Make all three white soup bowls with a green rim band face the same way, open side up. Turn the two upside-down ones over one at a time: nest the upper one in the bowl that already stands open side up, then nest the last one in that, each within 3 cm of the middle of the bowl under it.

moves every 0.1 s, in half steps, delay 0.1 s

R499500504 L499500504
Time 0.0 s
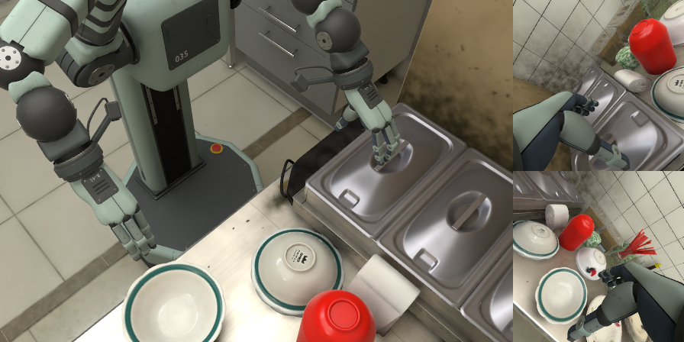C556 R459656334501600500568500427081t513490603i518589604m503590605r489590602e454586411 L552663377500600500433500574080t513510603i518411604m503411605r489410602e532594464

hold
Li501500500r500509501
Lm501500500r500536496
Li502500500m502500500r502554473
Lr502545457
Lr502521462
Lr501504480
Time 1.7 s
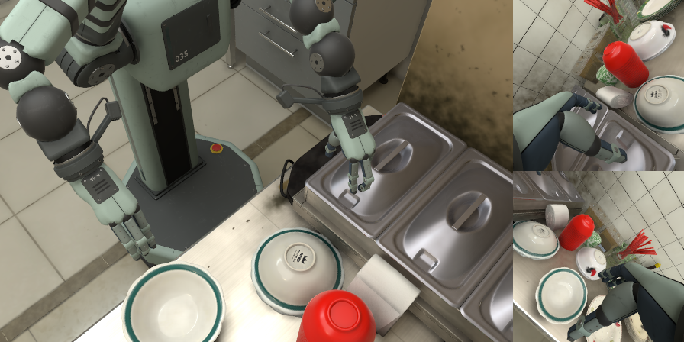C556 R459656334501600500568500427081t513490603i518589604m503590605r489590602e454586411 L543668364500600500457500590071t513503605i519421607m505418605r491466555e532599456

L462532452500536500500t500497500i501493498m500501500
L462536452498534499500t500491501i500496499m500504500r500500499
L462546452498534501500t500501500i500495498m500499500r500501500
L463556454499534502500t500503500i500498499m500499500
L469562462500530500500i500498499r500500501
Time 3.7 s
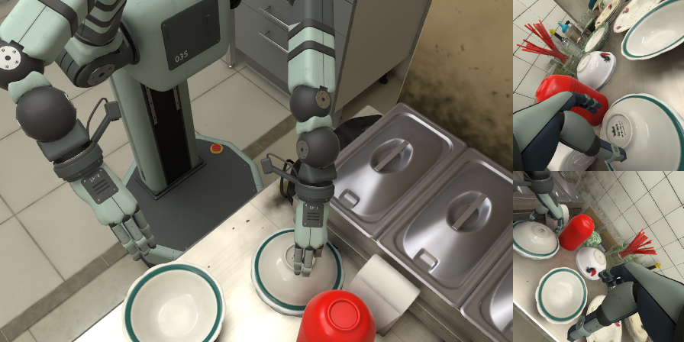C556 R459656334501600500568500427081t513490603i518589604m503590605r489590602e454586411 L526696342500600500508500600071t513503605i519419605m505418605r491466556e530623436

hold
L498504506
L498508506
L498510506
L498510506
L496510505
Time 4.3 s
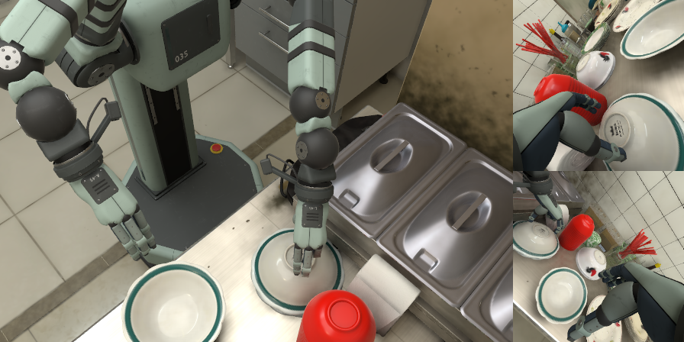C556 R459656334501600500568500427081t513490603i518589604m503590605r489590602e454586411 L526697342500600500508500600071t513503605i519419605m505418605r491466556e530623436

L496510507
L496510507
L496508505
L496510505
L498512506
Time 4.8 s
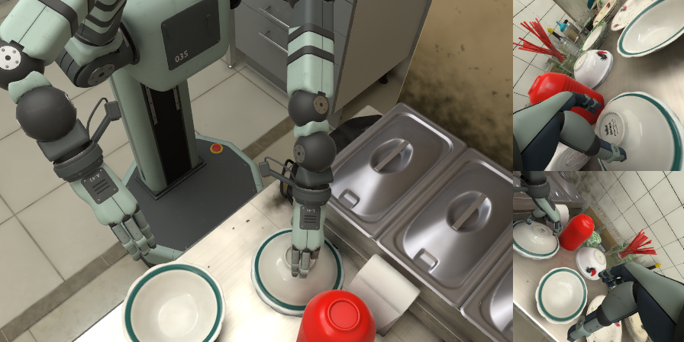C556 R459656334501600500568500427081t513490603i518589604m503590605r489590602e454586411 L525700343500600500508500600071t513503605i519419605m505418605r491466556e530624436

L499512504
L499510504
L499510504
L501510504
L501510504
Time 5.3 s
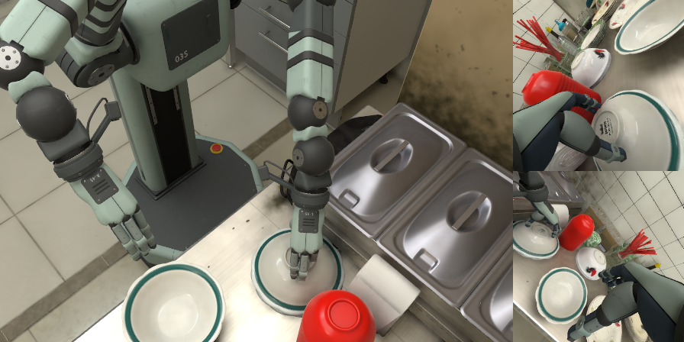C556 R459656334501600500568500427081t513490603i518589604m503590605r489590602e454586411 L525703343500600500508500600071t513503605i519419605m505418605r491466556e530626435

L499512504
L499512504
L498498506
hold
Lm500501500
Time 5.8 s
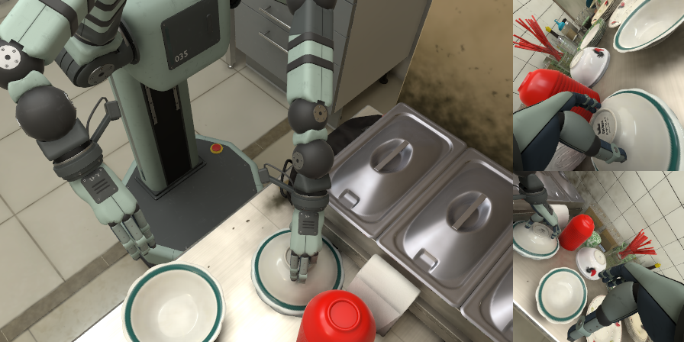C556 R459656334501600500568500427081t513490603i518589604m503590605r489590602e454586411 L525704343500600499508501600073t513503605i519419605m505417605r491466556e530626435

L501500504
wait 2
Lt500499500i500502500m500502500
Lt500495500i500506500m500506500
Lt500492500i500509500m500509500
Lt500490499i500511500m500512500
Lt500490499i500511500m500512500
Lt500490500i500505500m500511500
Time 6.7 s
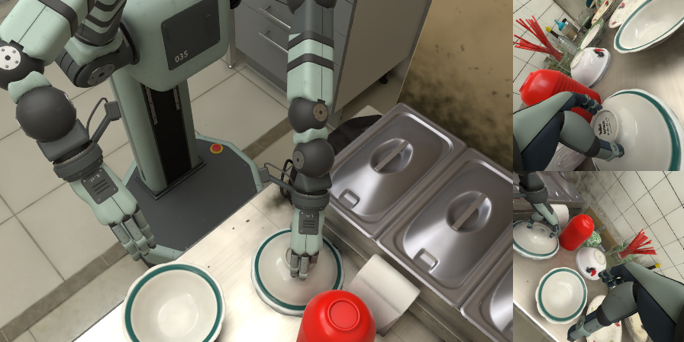C556 R459656334501600500568500427081t513490603i518589604m503590605r489590602e454586411 L525704343500600499508501600059t513497605i519427605m505423605r491466556e530626435

Lt500494500i500502500m500502500
Lt501484500i500506500m500506500r500500498
L498506506502500501500t501474497i499511499m500511498
Lt501472496i499513499m500513498r500500497
Li499514499m500514498
Lt502472495r500500498
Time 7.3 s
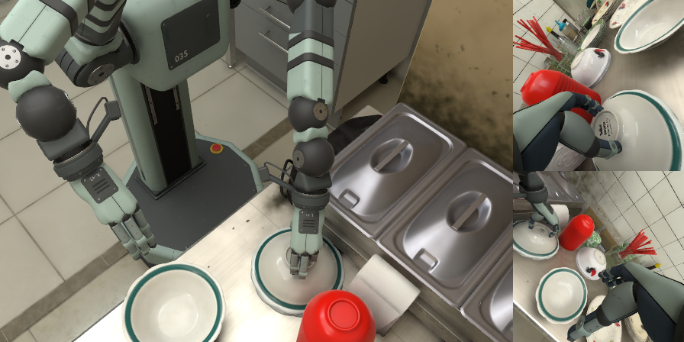C556 R459656335501600500568500427081t513490603i518589604m503590605r489590602e454586411 L525703343500600499508501600053t513494605i520429605m505426605r491466553e531626435

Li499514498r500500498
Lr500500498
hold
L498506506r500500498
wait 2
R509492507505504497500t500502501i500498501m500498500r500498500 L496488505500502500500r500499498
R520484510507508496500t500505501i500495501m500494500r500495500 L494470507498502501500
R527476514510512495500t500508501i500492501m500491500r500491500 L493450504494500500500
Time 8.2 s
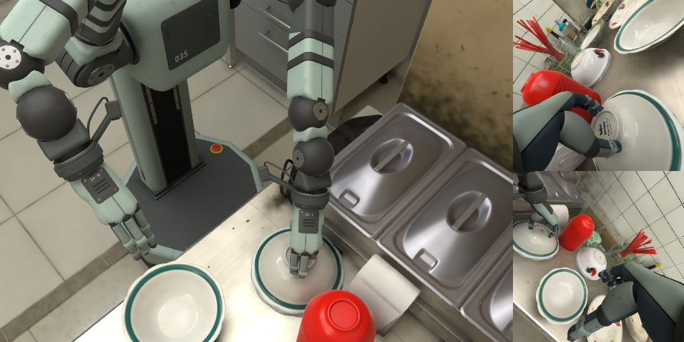C556 R459656335502600502567500426081t513490603i518589604m503589605r489589602e454586411 L525703343500600499509501600052t513493605i520429605m506427605r491466549e531625435

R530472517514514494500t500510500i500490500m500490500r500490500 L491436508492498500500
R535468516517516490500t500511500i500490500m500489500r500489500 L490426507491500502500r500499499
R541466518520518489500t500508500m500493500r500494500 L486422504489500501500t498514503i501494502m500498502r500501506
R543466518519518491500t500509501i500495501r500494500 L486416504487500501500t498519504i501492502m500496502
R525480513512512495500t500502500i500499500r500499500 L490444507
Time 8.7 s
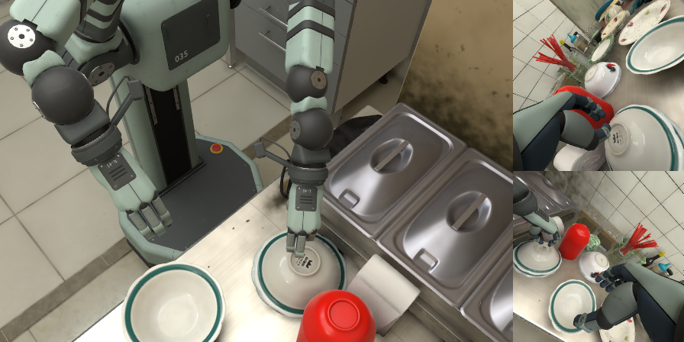C556 R469648338510598516556507418058t513504604i518575605m503575605r490575602e454585415 L522685343499600491509509599017t514470601i519441604m505438604r491465548e530615441

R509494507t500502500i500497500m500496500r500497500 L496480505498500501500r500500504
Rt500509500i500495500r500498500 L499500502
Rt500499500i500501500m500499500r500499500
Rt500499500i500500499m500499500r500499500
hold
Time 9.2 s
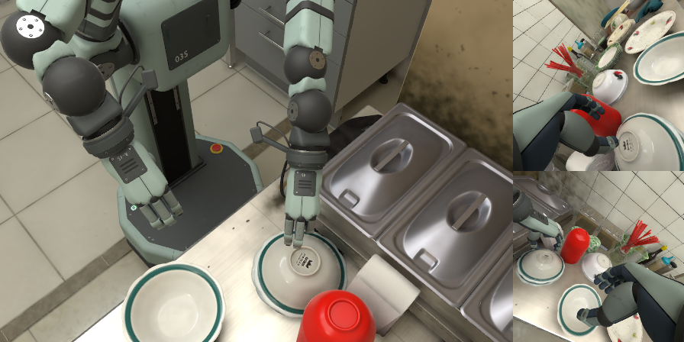C556 R473645340513597520552511415046t513512605i518570606m503571605r490572602e453585416 L521678343499599488509512599039t512487604i520435606m505435605r492466555e530611443

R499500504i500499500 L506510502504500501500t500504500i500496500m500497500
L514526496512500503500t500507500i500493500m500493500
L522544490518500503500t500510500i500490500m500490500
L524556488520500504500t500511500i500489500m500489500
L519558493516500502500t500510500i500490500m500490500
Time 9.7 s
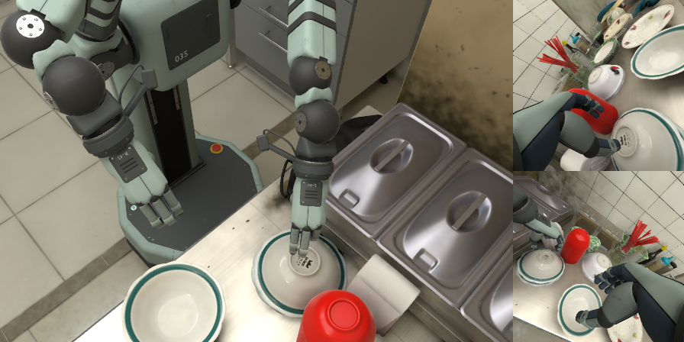C556 R473645340513597520552510415050t513508605i518571606m503571605r490572602e453585416 L524683342497600496508505600052t512493604i520428606m505428605r492466555e529616439

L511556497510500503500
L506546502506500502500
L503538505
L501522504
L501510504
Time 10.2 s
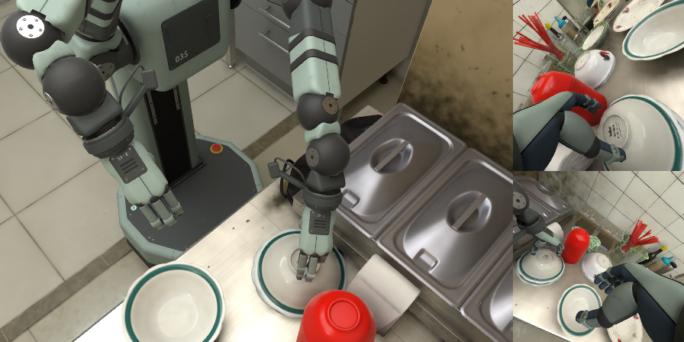C556 R473645340513597520552510415050t513508605i518571606m503571605r490572602e453585416 L527697340495600505509495599071t512503604i520418606m506419605r492466555e528628433

hold
hold
hold
L498502506
L500506506
L500510506
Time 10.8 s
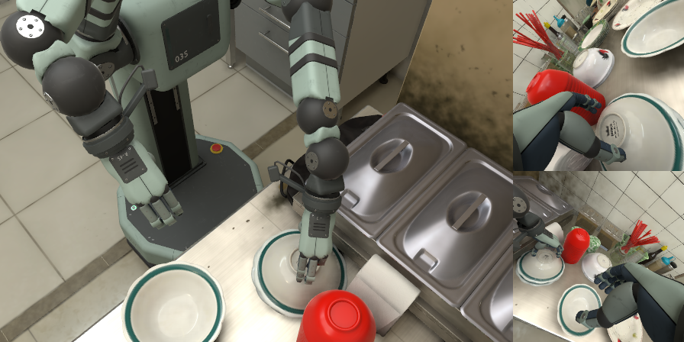C556 R473645340513597520552510415050t513508605i518571606m503571605r490572602e453585416 L528699340495600505509495600072t512503604i520418606m506419605r492466555e528629433

L500510506
L498510506
L498512506
L498512506
L498510506
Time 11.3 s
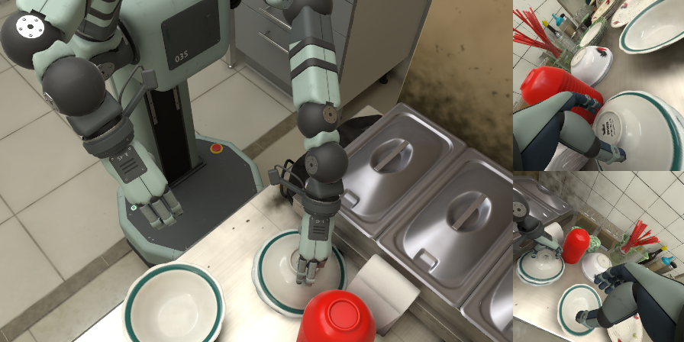C556 R473645340513597520552510415050t513508605i518571606m503571605r490572602e453585416 L528702340495600505509495600072t512503604i520418606m506419605r492466555e529630433

L498510506
L498510506
L498512506
L498512506
L498498506
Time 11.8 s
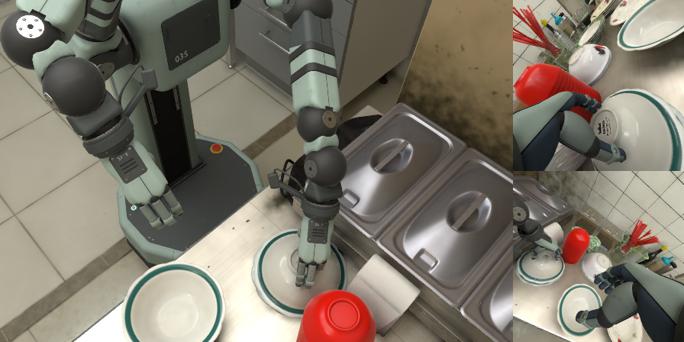C556 R473645340513597520552510415050t513508605i518571606m503571605r490572602e453585416 L528704340495600505509496600072t512503604i520418606m506418605r492466555e529631432

hold
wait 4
Lt500498500m500501500
Lt500495500i500504500m500505500
Lt500492500i500507500m500508500
Lt500490500i500510500m500511500
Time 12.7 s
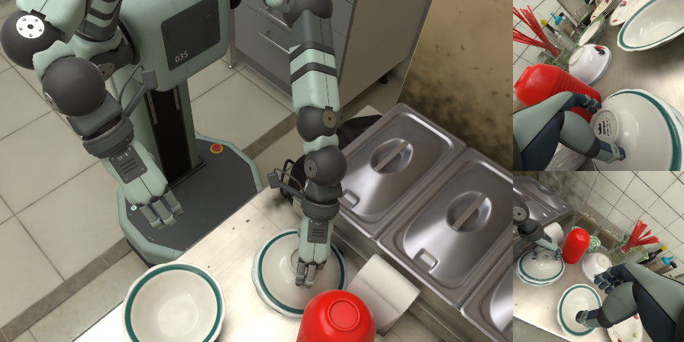C556 R473645340513597520552510415050t513508605i518571606m503571605r490572602e453585416 L528704340495600505509495600067t513500604i520421606m505420605r492466555e529631432

Lt500488500i500510500m500512500
Lt500495500i500510500m500512500
Lt500495500i500499500m500501500
Lt501484500i499502500m500505499r500500498
L500506508t501474497i499507499m500509498
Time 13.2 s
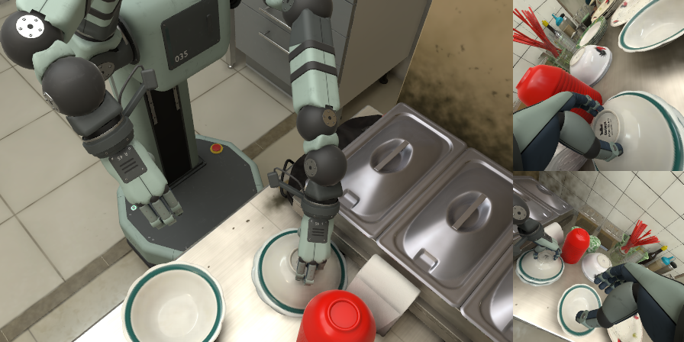C556 R473645340513597520552510415050t513508605i518571606m503571605r490572602e453585416 L528703340495600505509496600056t513496604i520429606m505426605r492466555e529631432

Lt502472496i499510499m500511498r500500497
Lt502472495i499513499m500514498
Lr500500498
Lt502472495i499514499r500500498
Lr500500498
hold
Lr500500498
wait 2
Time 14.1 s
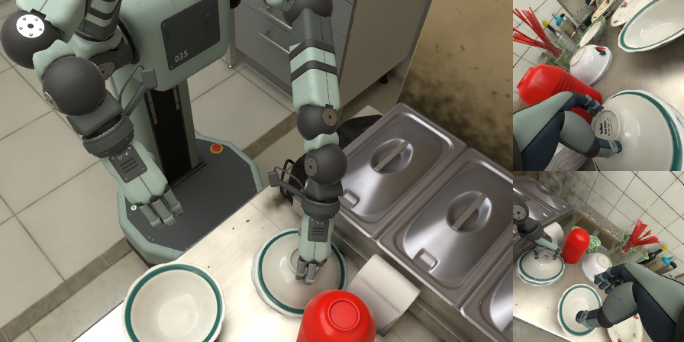C556 R473645340513597520552510415050t513508605i518571606m503571605r490572602e453585416 L528703340495600504508496600053t513493605i521429606m506427605r492466550e529631432

L498500506r500499498
L498492506
L496482507
L496474507
L498472508r500499499
L498472508
